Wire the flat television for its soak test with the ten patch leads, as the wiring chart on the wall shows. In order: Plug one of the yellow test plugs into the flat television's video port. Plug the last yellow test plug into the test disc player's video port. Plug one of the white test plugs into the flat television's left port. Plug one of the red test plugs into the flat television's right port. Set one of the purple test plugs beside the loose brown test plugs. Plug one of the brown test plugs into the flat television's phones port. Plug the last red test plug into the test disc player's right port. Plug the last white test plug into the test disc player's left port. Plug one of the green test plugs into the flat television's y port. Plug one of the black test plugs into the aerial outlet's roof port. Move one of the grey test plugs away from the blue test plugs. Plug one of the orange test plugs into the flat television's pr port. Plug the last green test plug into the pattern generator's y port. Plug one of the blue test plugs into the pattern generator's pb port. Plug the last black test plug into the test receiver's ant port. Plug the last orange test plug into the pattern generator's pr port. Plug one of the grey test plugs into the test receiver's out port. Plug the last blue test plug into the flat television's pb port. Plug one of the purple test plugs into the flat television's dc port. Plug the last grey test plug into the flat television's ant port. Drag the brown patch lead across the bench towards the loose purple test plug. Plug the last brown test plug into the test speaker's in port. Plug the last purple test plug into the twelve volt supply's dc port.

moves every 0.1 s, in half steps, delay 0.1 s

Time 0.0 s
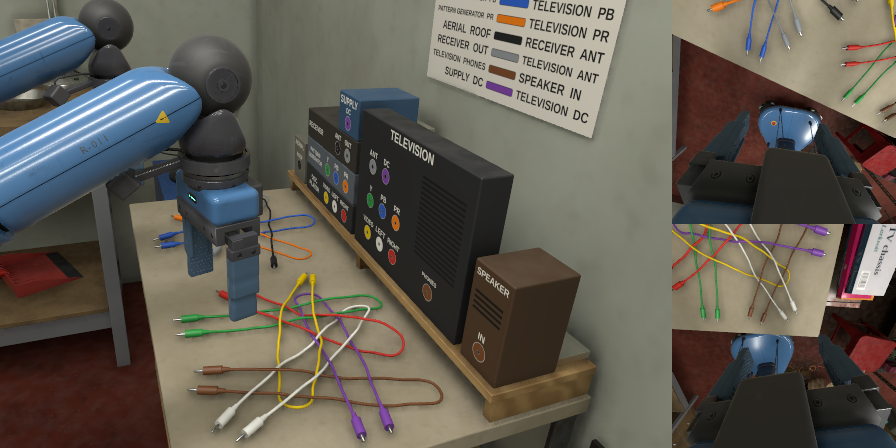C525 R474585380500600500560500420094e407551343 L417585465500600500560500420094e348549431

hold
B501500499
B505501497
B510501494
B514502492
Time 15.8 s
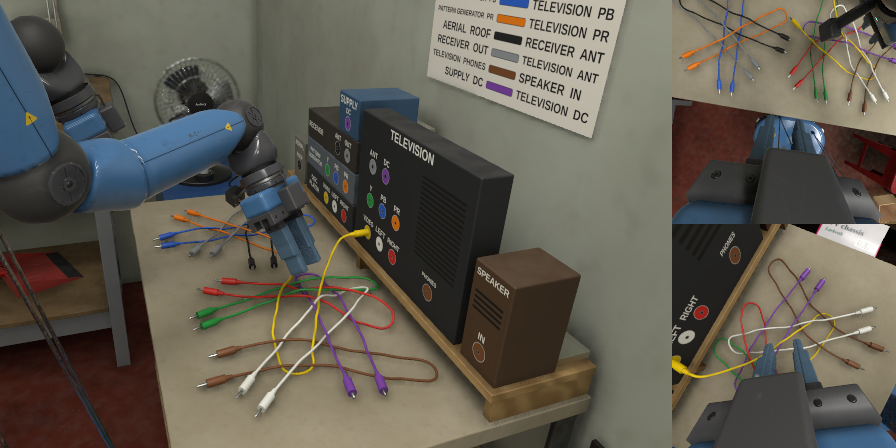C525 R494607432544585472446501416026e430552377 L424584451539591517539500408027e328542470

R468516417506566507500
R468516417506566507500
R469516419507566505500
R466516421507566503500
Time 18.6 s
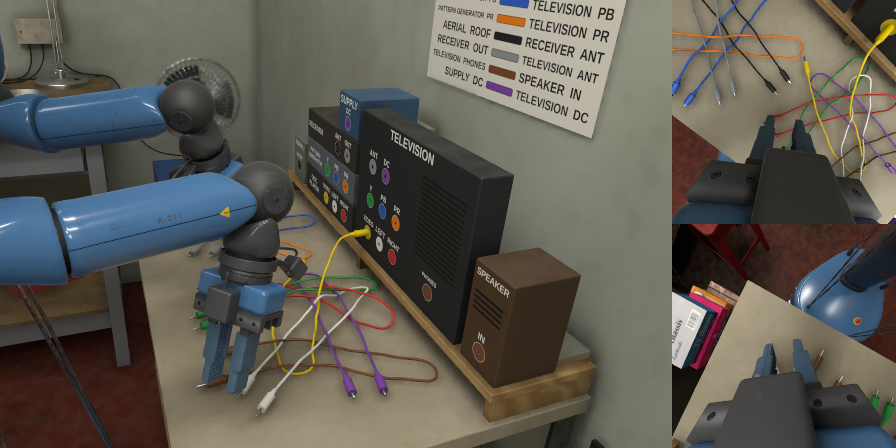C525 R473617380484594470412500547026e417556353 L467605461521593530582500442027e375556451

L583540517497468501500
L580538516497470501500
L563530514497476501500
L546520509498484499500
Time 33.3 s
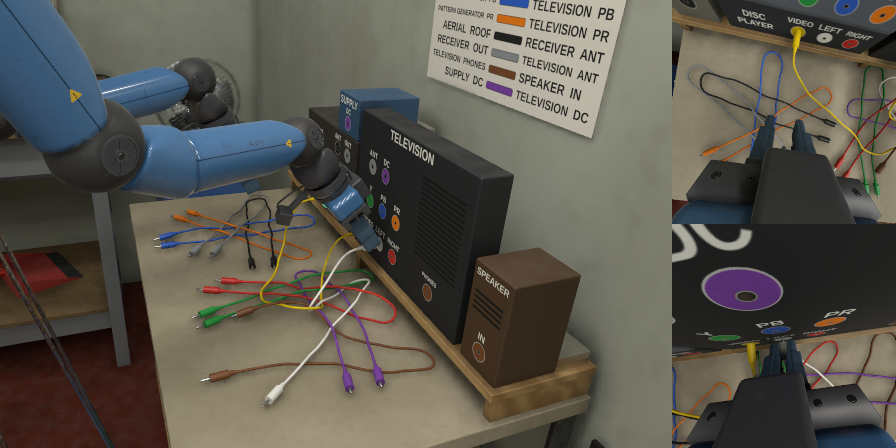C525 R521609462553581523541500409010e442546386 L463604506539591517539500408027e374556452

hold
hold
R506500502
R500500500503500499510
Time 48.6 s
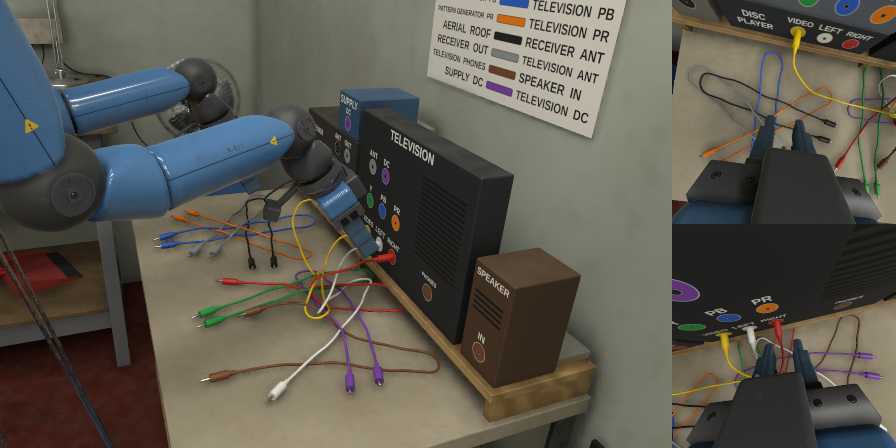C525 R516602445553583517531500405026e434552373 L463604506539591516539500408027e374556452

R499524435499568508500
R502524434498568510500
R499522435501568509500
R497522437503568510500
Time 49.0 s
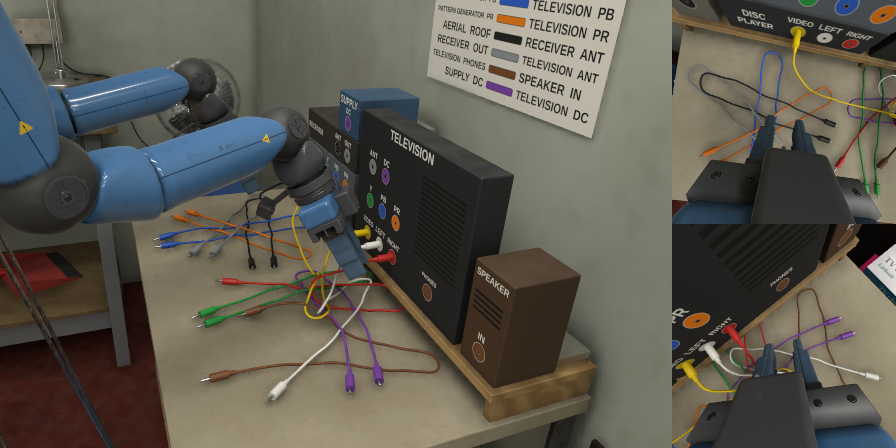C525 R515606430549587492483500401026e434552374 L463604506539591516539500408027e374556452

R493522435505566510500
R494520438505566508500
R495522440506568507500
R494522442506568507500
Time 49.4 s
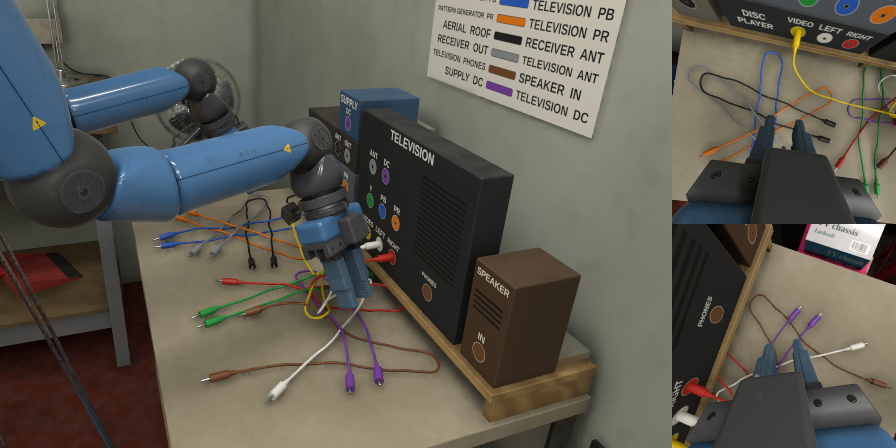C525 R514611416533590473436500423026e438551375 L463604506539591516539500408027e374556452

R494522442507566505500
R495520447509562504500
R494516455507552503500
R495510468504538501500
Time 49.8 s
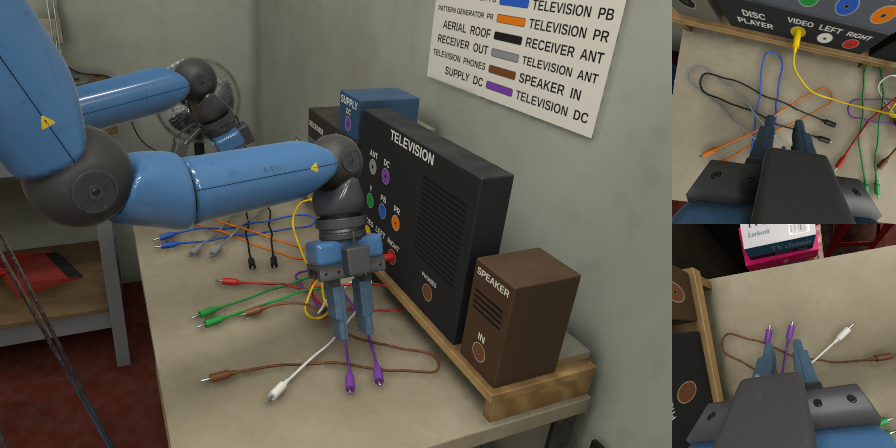C525 R512616404514593466407501463026e443550374 L463604506539591516539500408027e374556452

R498506484502520501500
R500502496
hold
hold
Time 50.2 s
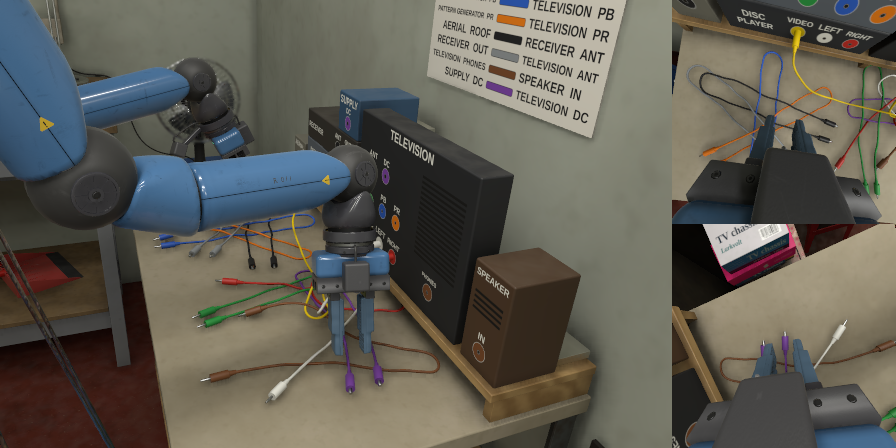C525 R512618399507594466402500481026e444550372 L463604506539591516539500408027e374556452

hold
hold
R500514500494508500500
R502530501485514499500
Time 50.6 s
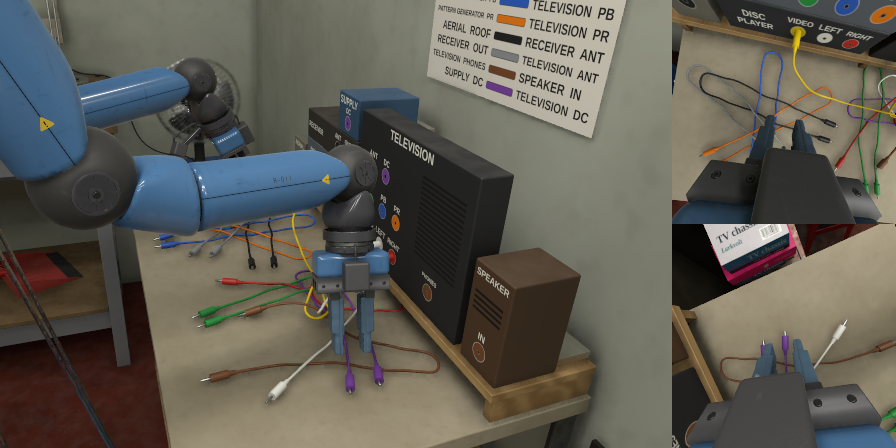C525 R512618399507594466402500481026e444550372 L463604506539591516539500408027e374556452

R504538501479516498500
R502544501479518498500
R501540503484514498500
R500530500490508498500
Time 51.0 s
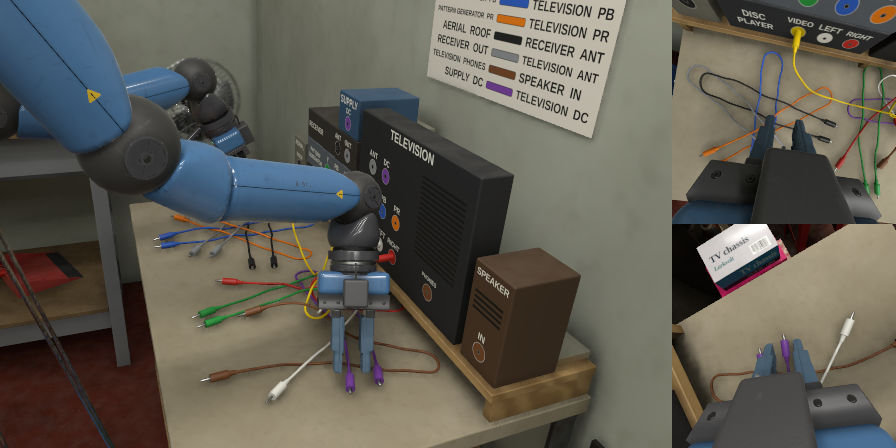C525 R512627399502587452400500494026e452544381 L463604506539591517539500408027e374556452

R498518499494502500500
R498508499498500499473
hold
hold
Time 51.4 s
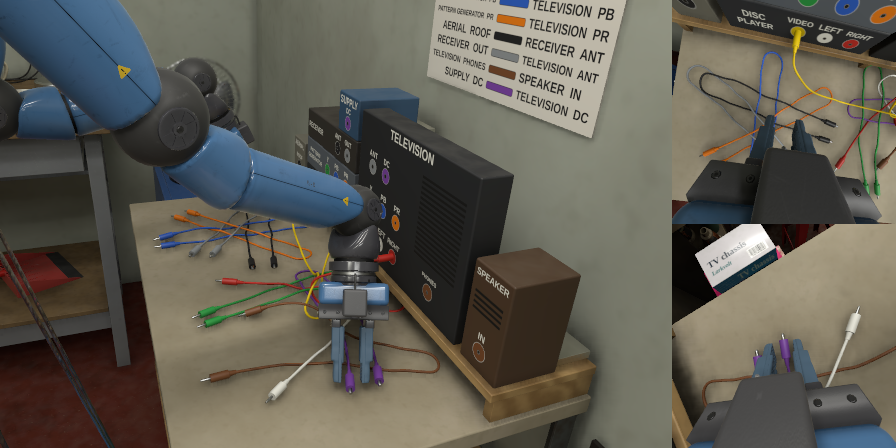C525 R512631399502585448400500497026e459538387 L463604506539591516539500408027e374556452

hold
hold
hold
hold
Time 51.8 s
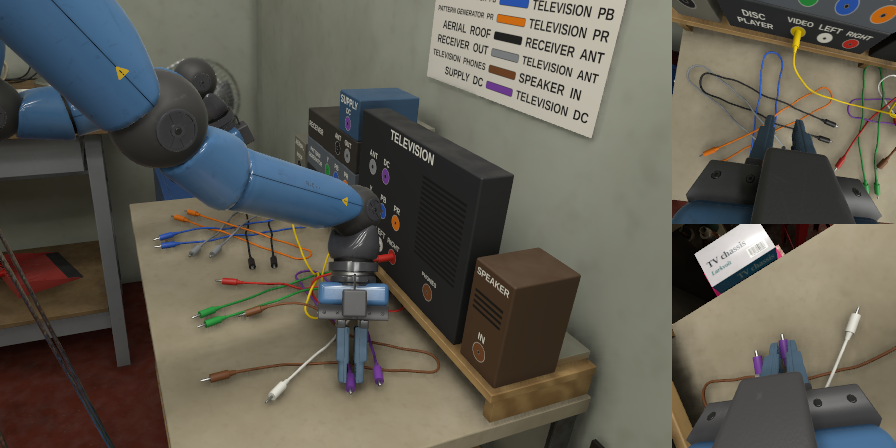C525 R512631399502586448400500497011e458539387 L463604506539591516539500408027e374556452

R500490500506500500500
R500472500513500501500
R499462497517500500500
R500456496521500502500
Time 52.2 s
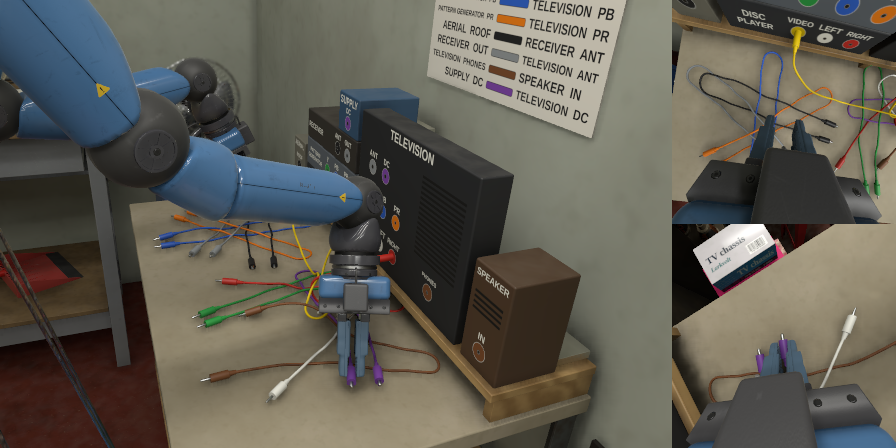C525 R512627400502589454400500496011e454543382 L463604507539591516539500408027e374556452

R499452497521500502500
R500466500515500501500
R500486500
hold
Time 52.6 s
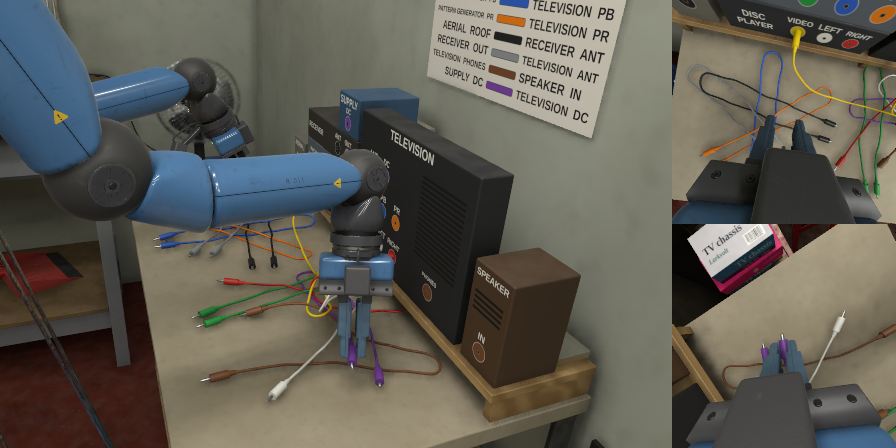C525 R512619399501594466400500496011e447548374 L463604506539591516539500408027e374556452

hold
hold
hold
R478502507498508499500
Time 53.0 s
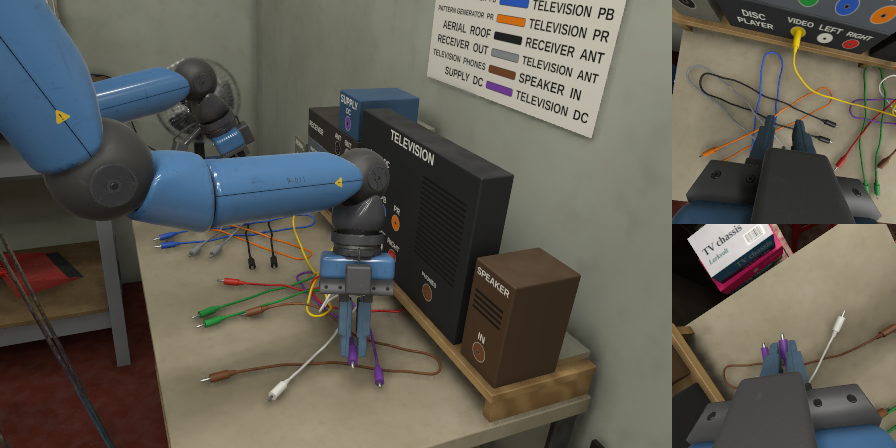C525 R512619399501594466400500496011e447548374 L463604506539591516539500408027e374556452

R455506517498516499500
R432508525496524500500
R418508530495530502500
R412510533496530500500
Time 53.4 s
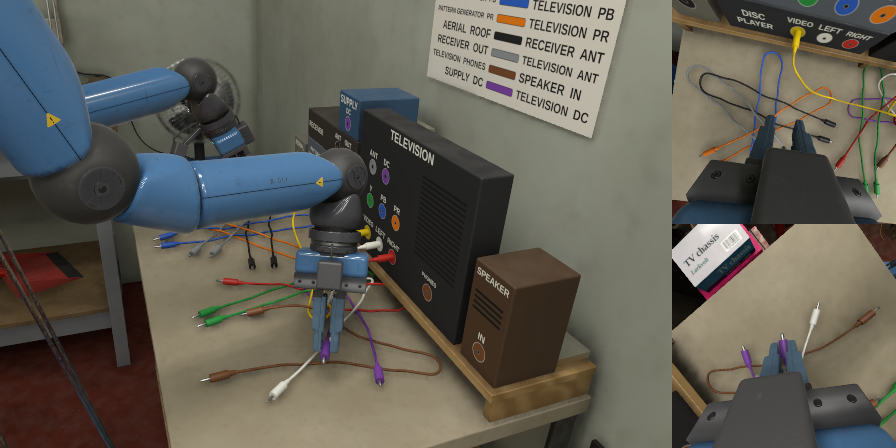C525 R501620403496593463401500511011e444549375 L463604506539591517539500408027e374556452

R412512535496530500500
R412510535495532502500
R412512533494532504500
R430522527492526505500
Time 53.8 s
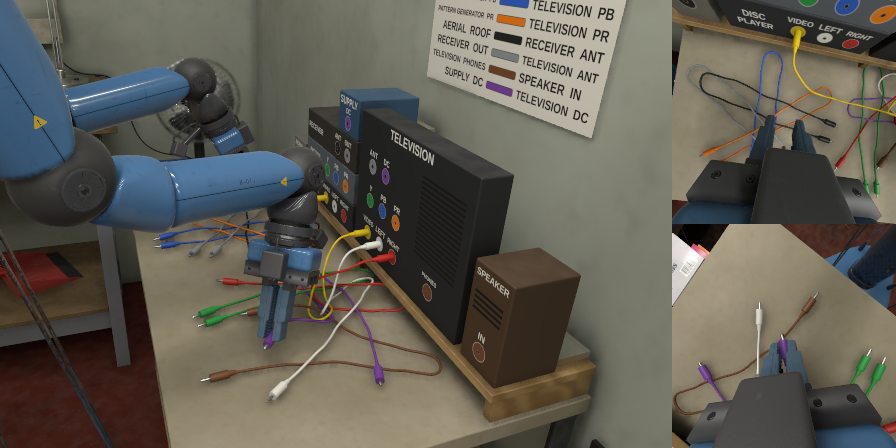C525 R482622411487591462406501534011e438551375 L463604506539591517539500408027e374556452

R452530520491518507500
R476532512492510505500
R493530506492502505515
R499518502495500502500
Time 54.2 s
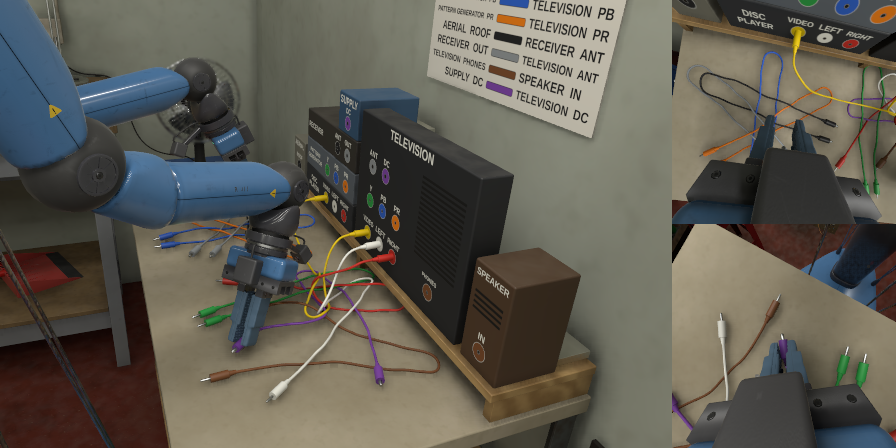C525 R472629415479588457410500544011e438549380 L463604506539591516539500408027e374556452

hold
R501498498500500500500
R501496498503500499500
R500480500513500494500
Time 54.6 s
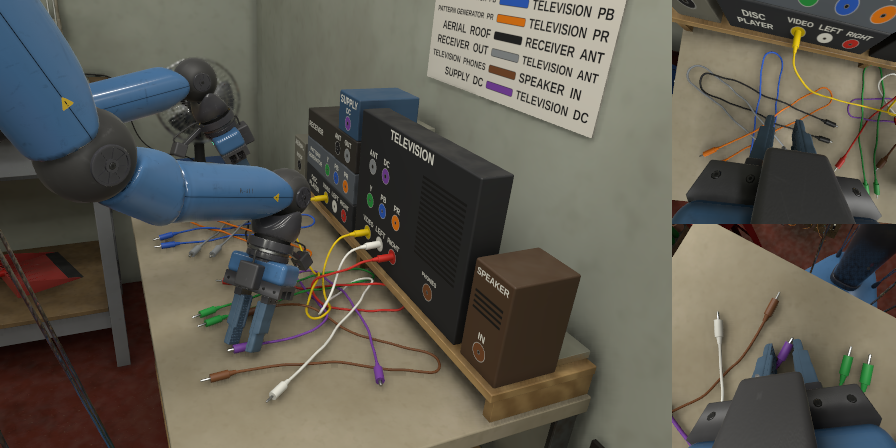C525 R473630415478587455410500544026e440548383 L463604506539591516539500408027e374556452

R498460499521500489500
R497450497527500487500
R497446497528500487500
R499458497521500491500
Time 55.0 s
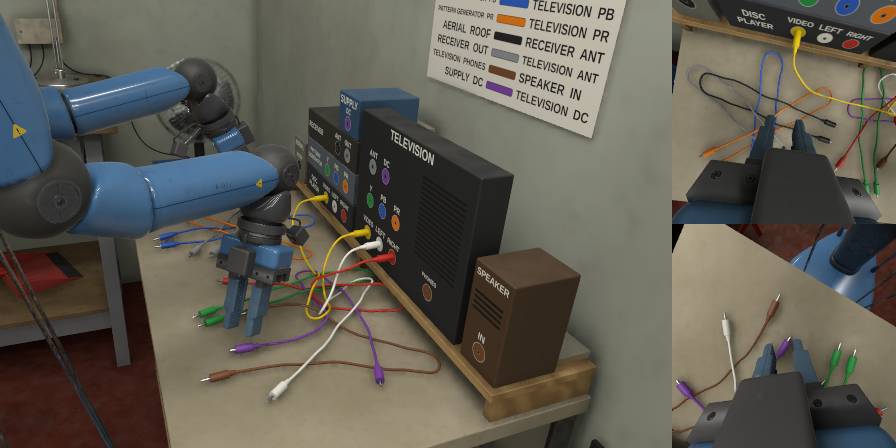C525 R472621415486595471410500544026e432553372 L463604506539591516539500408027e374556452

R501482498
hold
hold
hold
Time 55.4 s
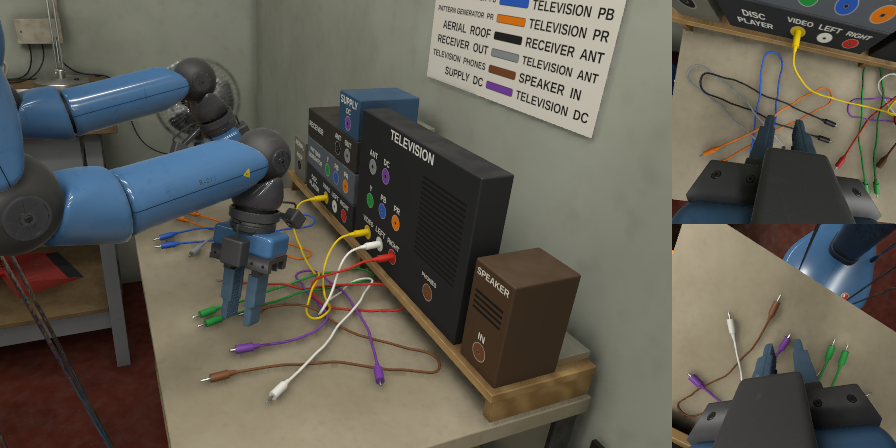C525 R472618414488597477410500544026e428554366 L463604506539591516539500408027e374556452

hold
hold
R499500502500482500500
R502500505500462500500
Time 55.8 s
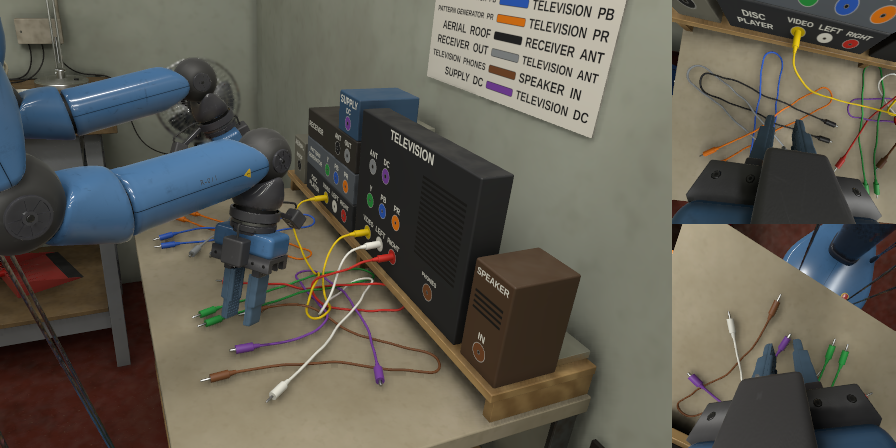C525 R472618414489597477410500543026e428554367 L463604506539591516539500408027e374556452

R505500508501446498500
R505500508501436498500
R505500508500432500500
R505500508502432501500
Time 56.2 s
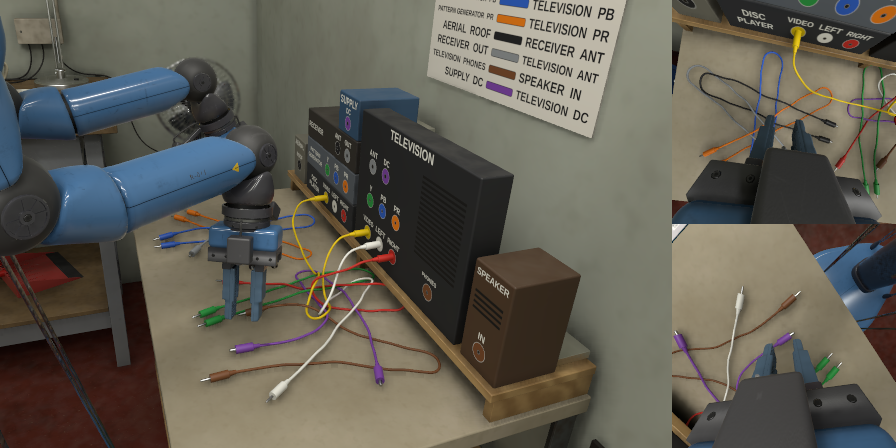C525 R473618416500597474400500501026e427555367 L463604507539591516539500408027e374556452

R505500510502432501500
R504500512500430500500
R506498513500430500500
R504500512500432500500
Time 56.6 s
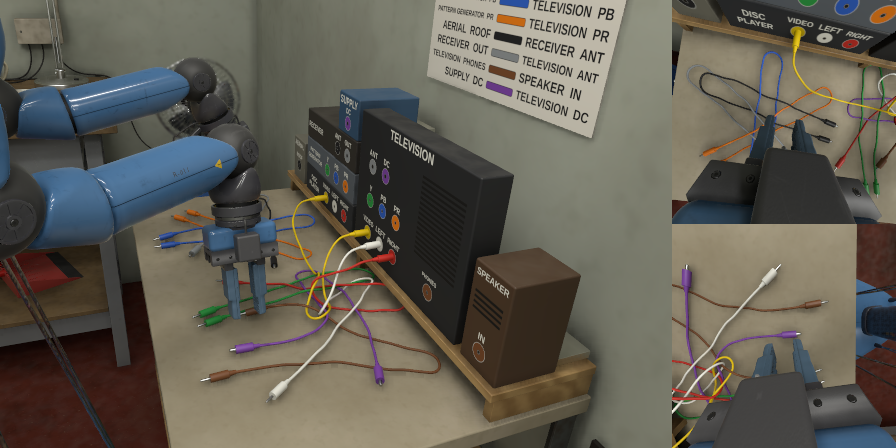C525 R474618419513597478414500450026e424555365 L463604506539591516539500408027e374556452

R504500512500432500500
R504500512502432501500
R504500512502432501500
R503498514500430500500
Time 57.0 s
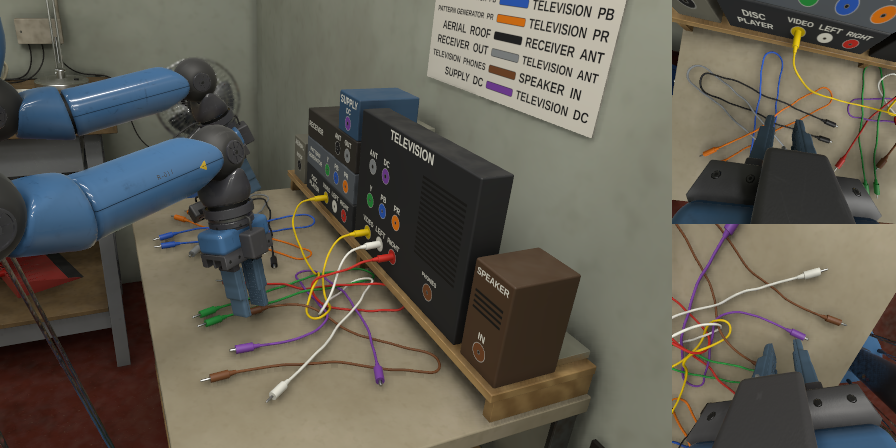C525 R475618421521597488450500413026e422556361 L463604506539591516539500408027e374556452

R501500513500430500500
R502500516500432500500
R501500513499432502500
R501500513499430502500
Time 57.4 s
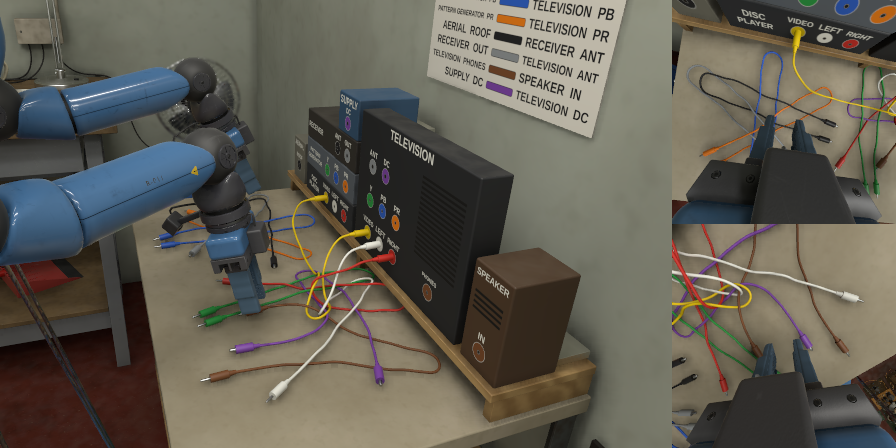C525 R476618425524597500501500400026e419556357 L463604506539591516539500408027e374556452

R501500515500430500500
R499500515500430500500
R498500512500432500500
R498500512500432500500
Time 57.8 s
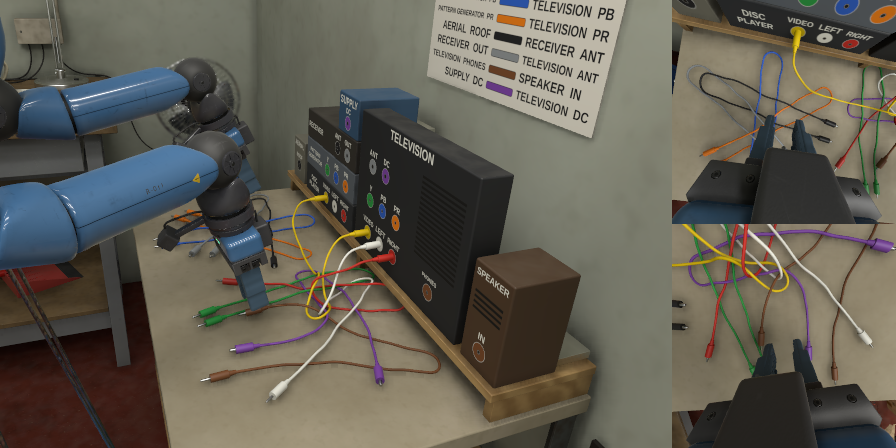C525 R476618428520597512552500415026e418556355 L463604506539591516539500408027e374556452

R498498512500430500500
R499498513500430500500
R498500512498430499500
R498500512497432501500
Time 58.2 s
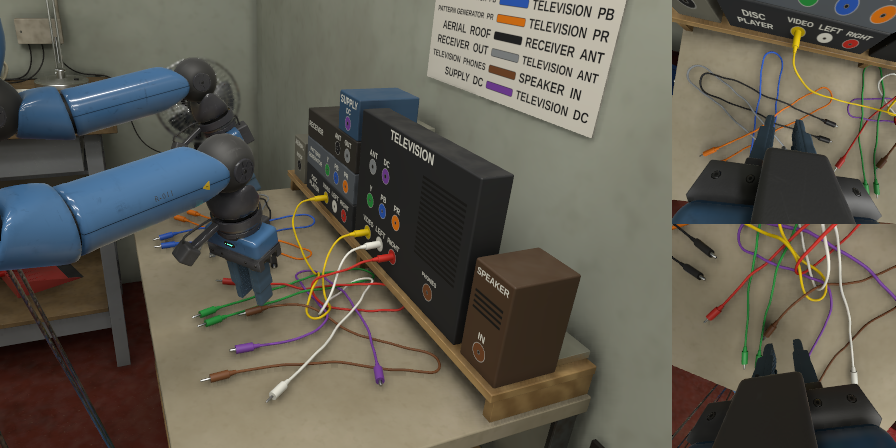C525 R476618430511597521588500453026e419556356 L463604506539591516539500408027e374556452

R498500512499432502500
R498500510500430500500
R496500509498430499500
R496498509498430499500
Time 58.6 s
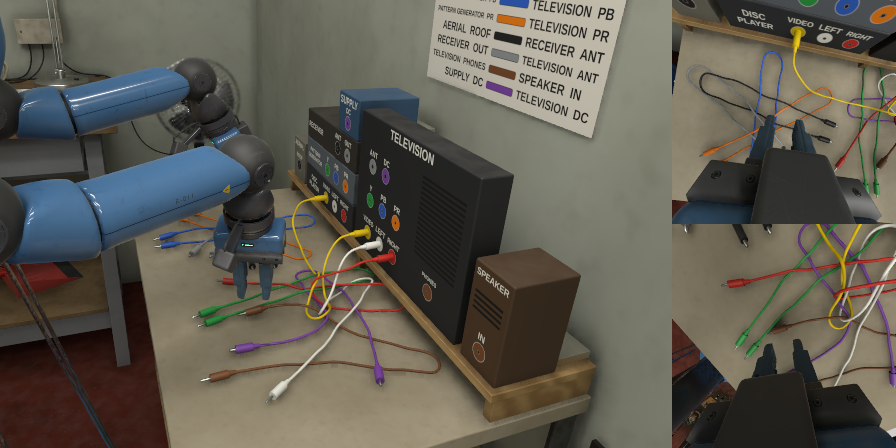C525 R475618433499597523600500504026e422556359 L463604506539591516539500408027e374556452

R497498507500432500500
R497500507500432500500
R497500507500430500500
R497500507498430499500
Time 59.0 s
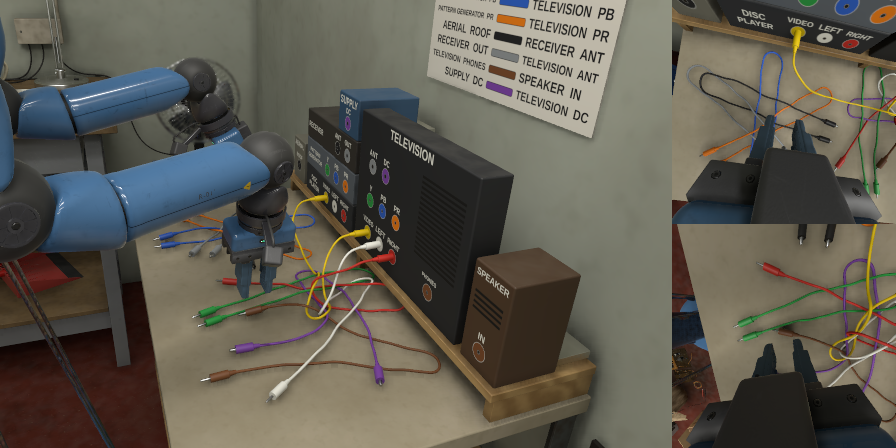C525 R474618435488598519584500554026e427555364 L463604506539591516539500408027e374556452

R499498508499432497500
R500498506500432500500
R500500506500430500500
R500500506501430498500
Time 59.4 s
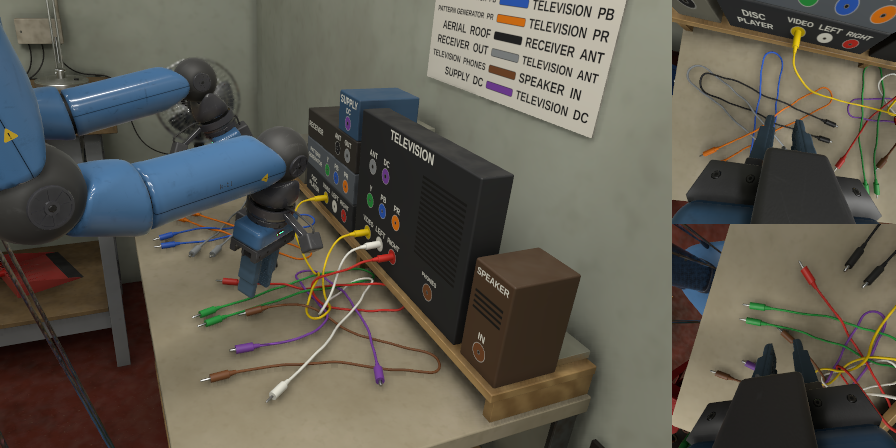C525 R474618436481598510545500589026e432553370 L463604506539591516539500408027e374556452

R500498506501432498500
R500498504498434499500
R500500504498446499500
R500500504500462500500
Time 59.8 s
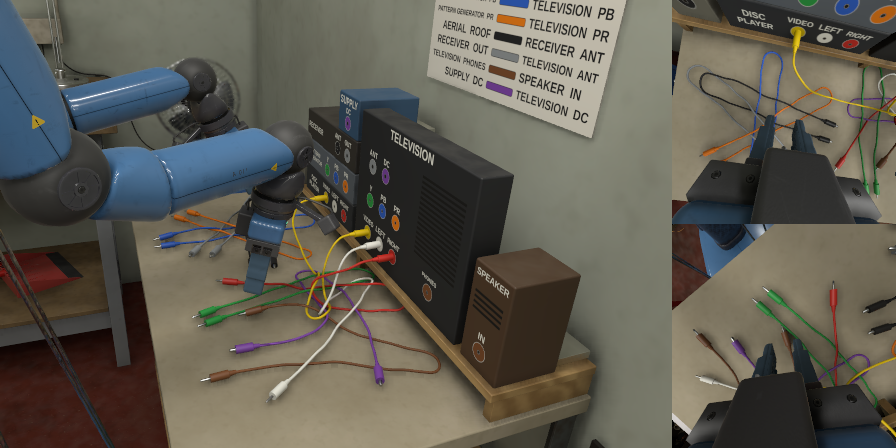C525 R474618438479598499496500600026e436551376 L463604506539591517539500408027e374556452

R499500502500480500500
R500498500
hold
hold
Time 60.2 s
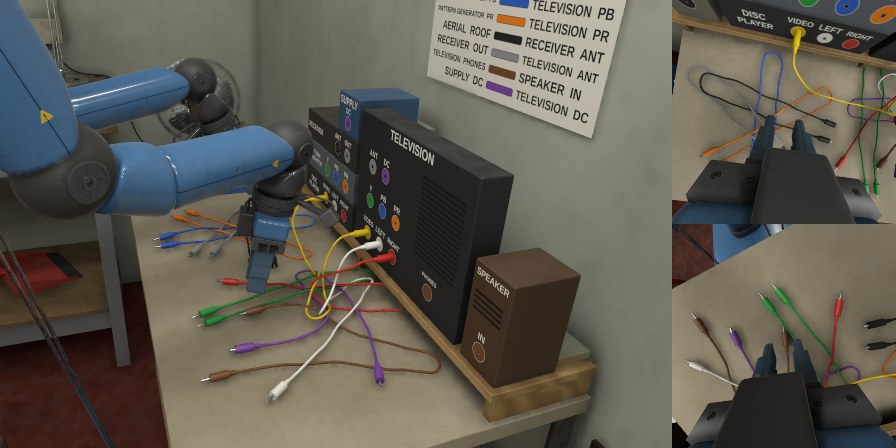C525 R474618438480598496482500598026e437550378 L463604506539591516539500408027e374556452

hold
R500512500498500510500
R498526499498500523500
R497532501495500530500
R497534501494500532500
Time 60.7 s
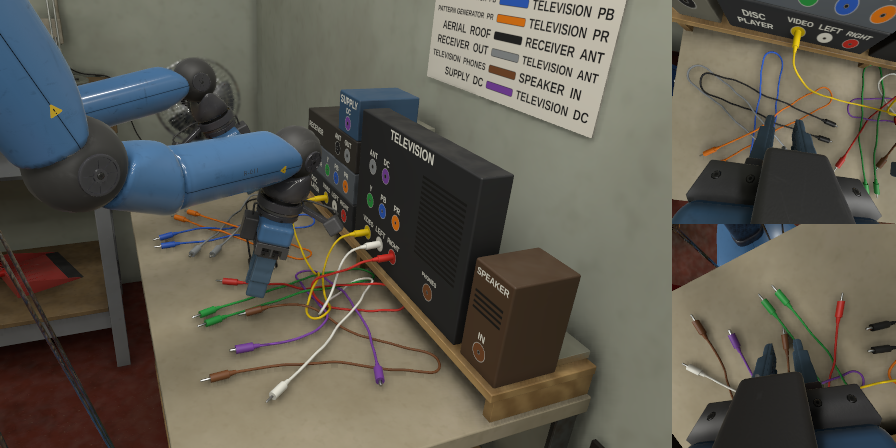C525 R474621438472596495483500598026e440548381 L463604506539591517539500408027e374556452

R498534499496500528500
R498532499497500518500
R498524499498500510500
R499512497
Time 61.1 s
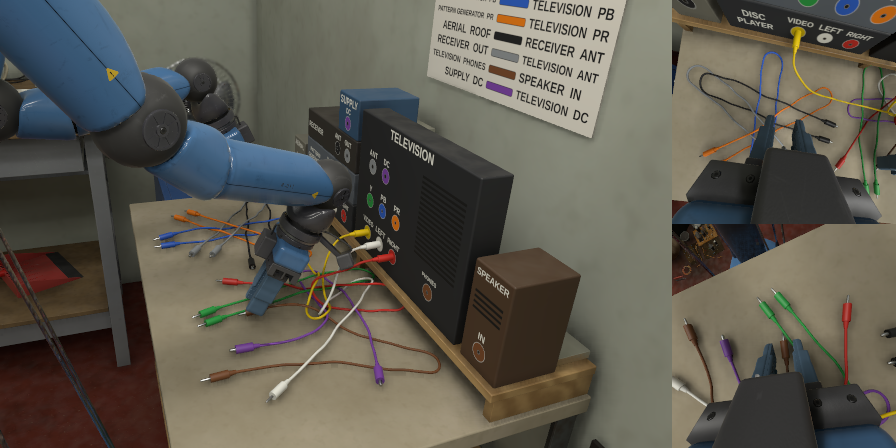C525 R473628438453588492482500598026e453539392 L463604507539591516539500408027e374556452

R501504498500500500473
hold
hold
hold
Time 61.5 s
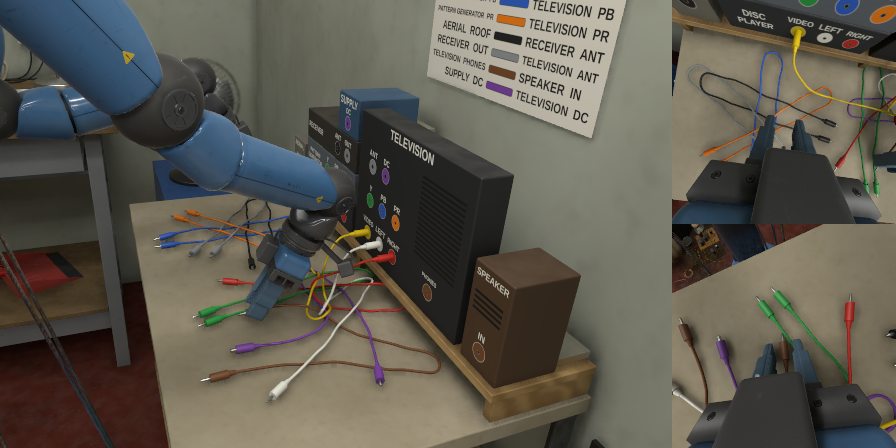C525 R473630438451587492482500598026e456536394 L463604506539591517539500408027e374556452

hold
hold
hold
hold
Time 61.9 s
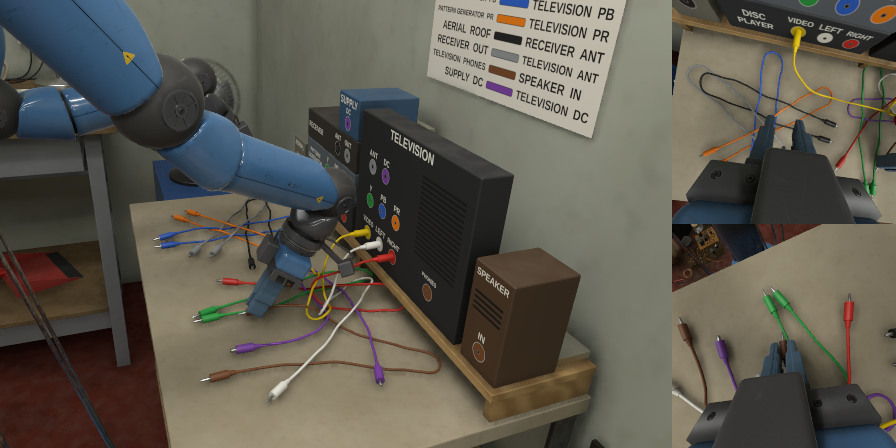C525 R473630438451587492482499598010e456536394 L463604507539591516539500408027e374556452

R499502497 L501500496500494500500
L500504489499480502500
L499508480499464502500
L498508471499448502500
